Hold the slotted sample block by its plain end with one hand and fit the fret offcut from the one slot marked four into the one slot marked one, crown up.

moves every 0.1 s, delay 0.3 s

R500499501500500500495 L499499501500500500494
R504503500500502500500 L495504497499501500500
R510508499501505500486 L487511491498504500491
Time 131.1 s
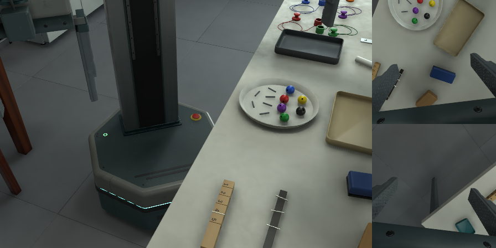C540 R445591367500600500596500528128e374536414 L577580415500600500596500529128e612525492

R519516497502509500500 L477521482496507500500
R527522495503512499479 L468529475495509500490
R532526494504515499500 L463535471494510500500
R534528494504516499491 L460536469493511500490
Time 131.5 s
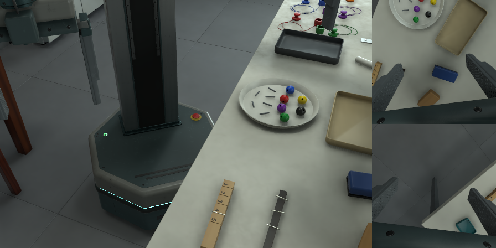C540 R446592367500600500596500526126e376537413 L576581414500600499596500527113e612526491

R535527494504516499500 L460537469492512500500
R535528494504516499492 L459537469492512500490e482517473
R535527494504516499500 L459537469492512501500
R535528494504516500491 L459537469493511501490
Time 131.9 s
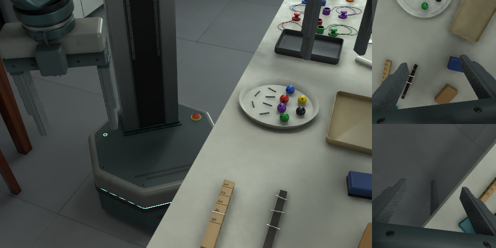C540 R456601365501600505599498511096e385541410 L564592405500600494599501516093e607531483

R535528493503516500500 L459537469493511500500
R535528494503515499491 L459537468493511500491
R535527494503516499500 L459537469492512500500
R535527494503516499492 L459537469492512500490
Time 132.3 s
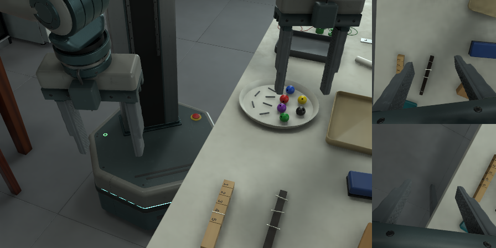C540 R470612362503599511599498489079e398546407 L549606393497599485600503501073e601537474

R535527493503516499500 L459536469492512500500
R535528494503516499491 L459536469492511500490
R535528493503516499500 L460537468492511501500
R535528494504516499497 L459537468492511501496
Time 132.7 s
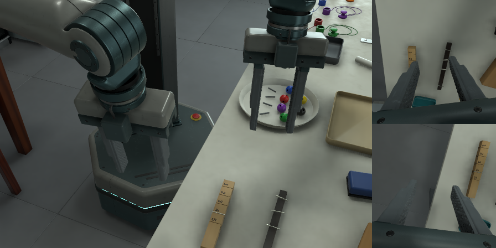C540 R480620359506599514596498473062e411552406 L536618383495598478599502488054e593545465

R531524495503514500500 L465532472493510500500
R524519497502511500500 L472524479495508500500
R515511498 L483514487496505500500
R507504500500503500500 L491506494
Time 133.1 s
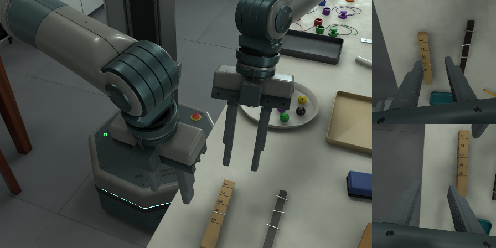C540 R493631356510598518588499453051e427559407 L521632371491595471596501474040e583554457

hold
hold
hold
hold
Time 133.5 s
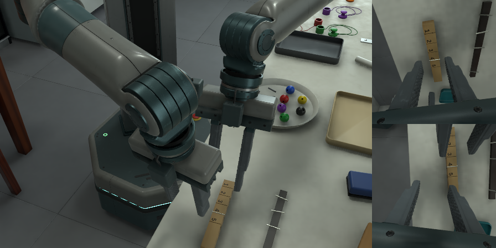C540 R499635355511598519585500447051e439562410 L515638366489594468595500468040e576560453

hold
hold
R498498504 L500498502
R498498505
R498498504 L500498502
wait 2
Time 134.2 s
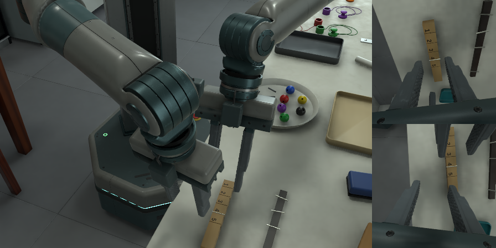C540 R499635355511598519585500447051e439562410 L515638366489594467595500468040e576560453

hold
L499509500
R499500503 L499520499
L498529499
R499501502 L498529498
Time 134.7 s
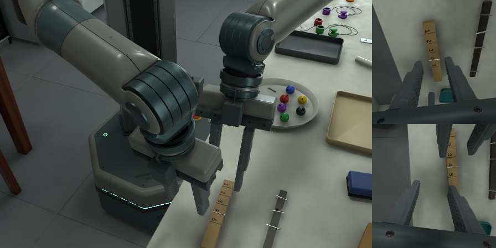C540 R499635355511598519585500447051e438562410 L515637367489594467595500468040e577560453

R499501502 L499525499
R499501502500500500497 L500518500500500499494
R499501503500500500497 L499512501
R499501503 L499507501500500500492
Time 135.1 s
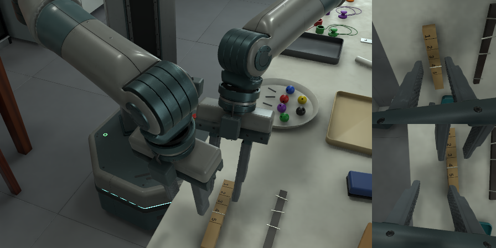C540 R499635355511598519585500447051e438562410 L514646366489594468595500468040e575564453

R499502503
R499502502 L500500501500500500494
L500499501
R499501502 L500499501500500500490
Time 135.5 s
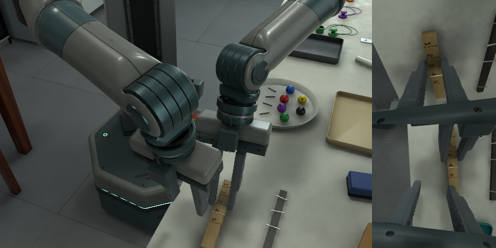C540 R499636355511598519585501447048e438563410 L514651366489594468595500468026e573568452

R499501503 L500499501500500500490
R499502503 L500499501500500500490
L499499502500501500500
R499501502 L498499504500503500500
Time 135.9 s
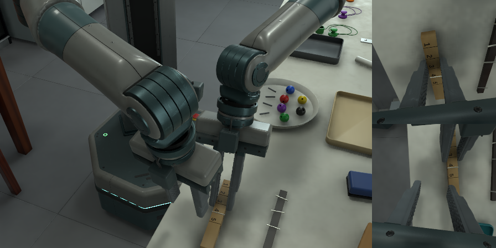C540 R499637355511598519585501447048e438563410 L514651366489594468595500468022e573568452

R500501502 L497499506500505500500
R500502503 L496499508500506500500
L495499510500507500500
R499502503 L494499511500509500500
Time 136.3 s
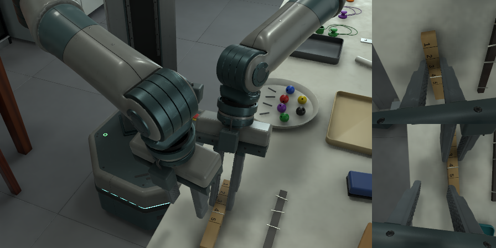C540 R499638355511598519585501447048e438564410 L514651366489594468594500467021e574568452

L494499511500509500500
R499502503500501499497 L494499511500509500500
L494499511500509500500
R499501503 L494499510500508500500
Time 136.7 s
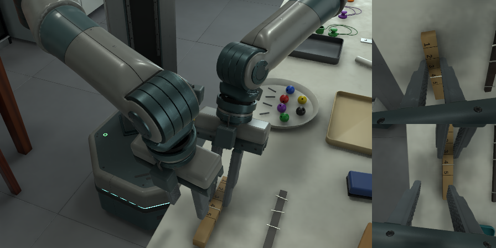C540 R499639356511598519585501447048e438564410 L513651368487594469592500460021e575568453

R499501502 L495499508500506500500
L496499506500505500500
hold
hold
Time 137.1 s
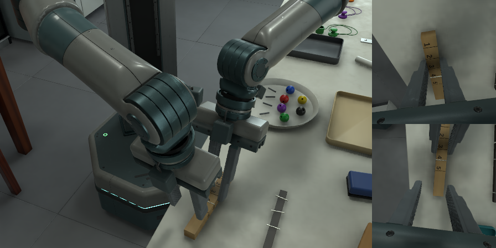C540 R499640356512597519584500446045e437565410 L511651372484594470587500451021e577568454

hold
hold
R499505503 L500499501500500500510
R499510503499500500497 L500499501500500500515
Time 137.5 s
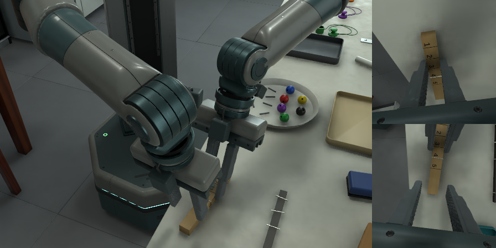C540 R499640356512597519584500446045e437565410 L510651373482594471584500446021e578568455

R500515503
R500516502500500500497
R500518503 L500496501
R500519504500500500496 L500493501
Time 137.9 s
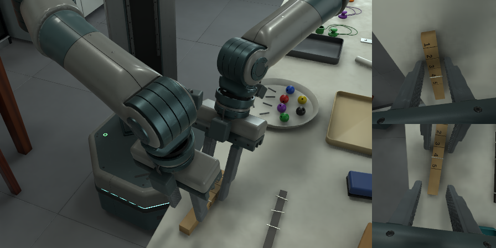C540 R499641356512597519584500446045e437566410 L510651373482594471584500446037e578568455

R500517504 L498492499
R500512503499500500492 L496493497500500500503
L494493494
R499502503500500500494 L494493491
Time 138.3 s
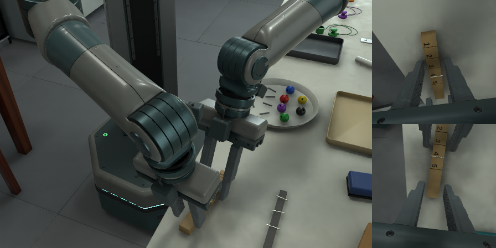C540 R499648356512597519584500446034e439570411 L510651373482594471584500446036e578568455

L493493490
R498500503500500500490 L493493490
R499499502500500500490 L495494492
R499499502500500500490 L496495494
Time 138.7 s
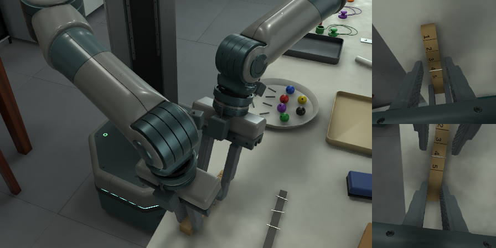C540 R500651356512598518584500446022e440572411 L509649372482594472584500446039e576567453

hold
hold
hold
hold
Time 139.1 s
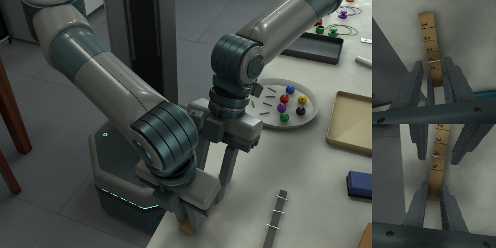C540 R500652356512597519584500446021e441572412 L507647368482594472584500446039e572566452

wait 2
L500505501
L500510501499500500500
L500512501
L500509501
L500505501
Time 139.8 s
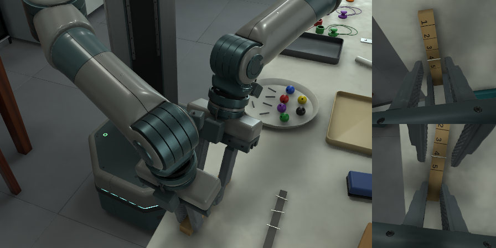C540 R500652356512598519584500446021e441572412 L507647367482594471584500446039e572566451

hold
hold
L500499501500500500494
hold
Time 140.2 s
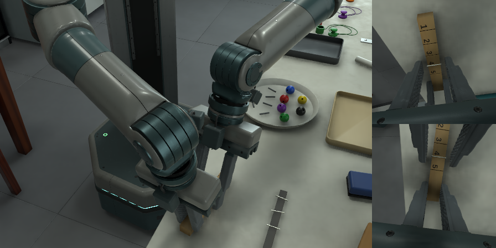C540 R500652356512598519584500446021e441572412 L507650367482594471584500446039e572568452

L500499501500500500494
hold
L499499501500500500494
hold
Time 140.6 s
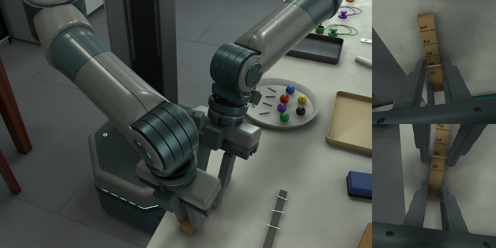C540 R500652356512597519584500446021e441572412 L507651367482594471584500446033e572569452

L499499501500500500494
hold
hold
hold
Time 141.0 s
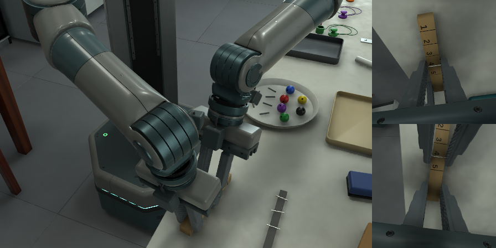C540 R500652356512597519584500446021e441572412 L507651367482594471584500446024e572569452

L500497501
L500494501
L500490501e499494499
L501488502e501492500
L505489508
L509491515
L514495523
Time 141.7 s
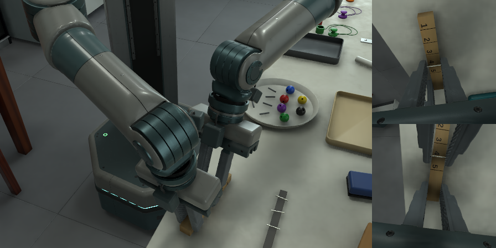C540 R500652356512597519584500446021e441572412 L507650368482594471584500446024e572568452

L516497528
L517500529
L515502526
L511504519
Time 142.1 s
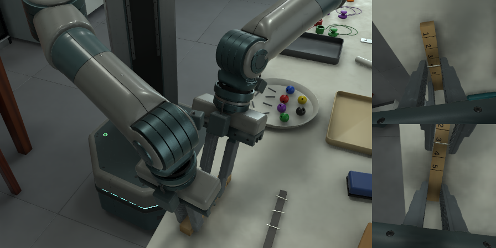C540 R500652356512597519584500446021e441572412 L510647372482594471584499446024e577565454

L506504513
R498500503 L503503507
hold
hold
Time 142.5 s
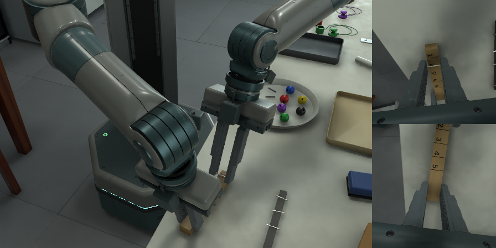C540 R500652356512598519584500446021e441572412 L515648380482594471584500446024e585564459

hold
L500501500
L499502500
L499503501
L499503501
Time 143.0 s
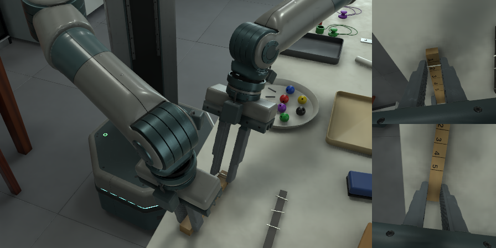C540 R500652356512597519584500446021e441572412 L516648381482594471584500446024e586565460

L499503501
L500503501
hold
L500501501
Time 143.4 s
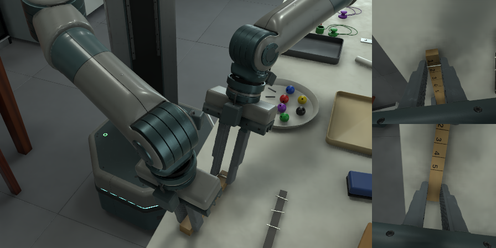C540 R500652356512597519584500446021e440572412 L516650381482594471584500446024e586565460

hold
L500500502
hold
hold
L500500502
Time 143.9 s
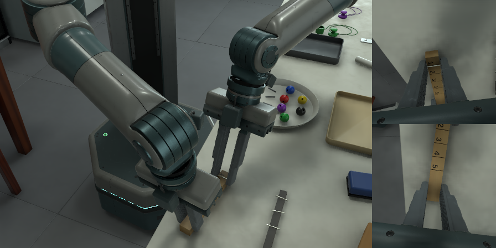C540 R500652356512597519584500446021e440572412 L516651381482594471584500446024e586566460

L500500502
L500500501
L500501501
hold
L499500500
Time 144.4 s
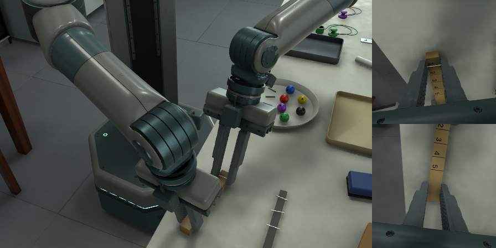C540 R500652356512597519584500446021e440572412 L516651382481594471584500446024e586566460

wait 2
L499500500500500500510
L500499500500500500513
hold
R499499502500500500510 L499497501
R499499502500500500503 L499494501
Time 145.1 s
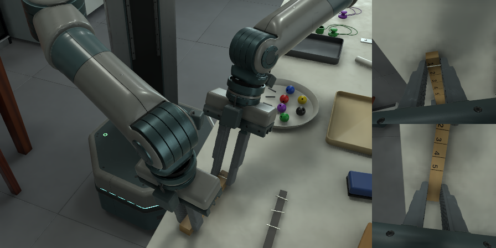C540 R500652356512597519584500446021e441572412 L516651381482594471584500446026e586566460

R499499503500500500509 L499489501
L500481501
R498497503499500500509 L500474501500500500503
R498493501 L499468501
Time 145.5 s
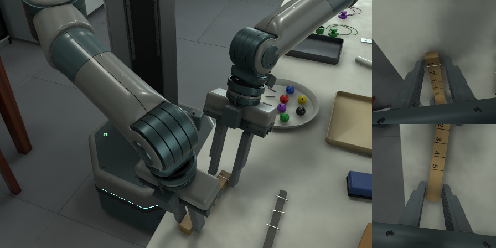C540 R500652356512597519584500446024e441572412 L516651381482594471584500446037e586566460

R498486501 L499465501
R498476500 L499466501
R497466500 L499468501
R496457499 L500474501
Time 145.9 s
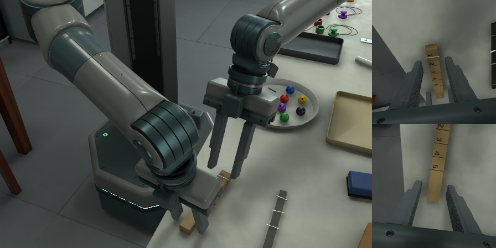C540 R499651356512598518584500446045e440571411 L516643381482594471584500446040e587562460

R495453499 L499479501
R496458499 L500485501
R497467500 L499489501
R498481501
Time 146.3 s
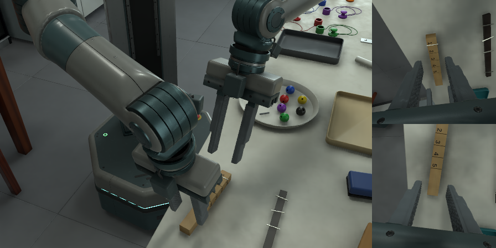C540 R499642356512598518584500446045e437566410 L516633381481594471584500446040e588556460

hold
R499496502
R499498502
hold
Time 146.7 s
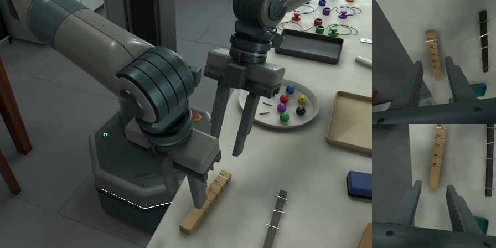C540 R498630355512598518584500446045e436559409 L516629381481594471584500446040e588554460

hold
hold
hold
hold
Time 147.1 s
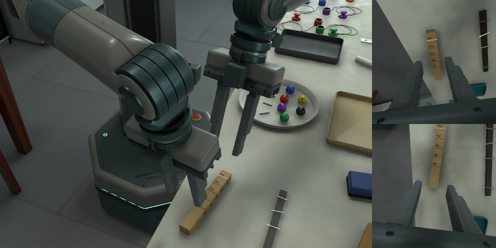C540 R498629355512598518584500446045e436559409 L516629381481594471584500446040e588554460

hold
hold
hold
hold
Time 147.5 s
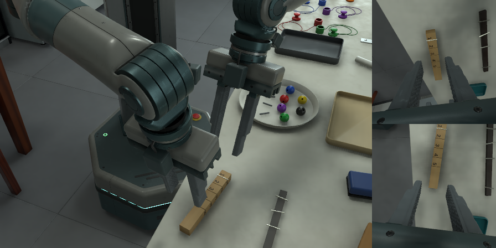C540 R498629355512598518584500446045e436559409 L516629381481594471584500446040e588554460

hold
hold
hold
hold
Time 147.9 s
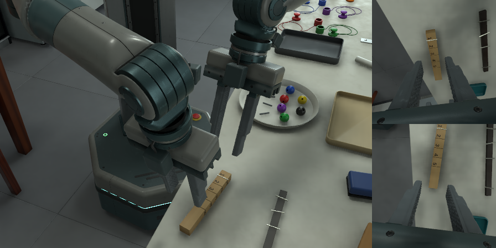C540 R498629355512598518584500446045e436559409 L516629381481594471584500446040e588554460

done
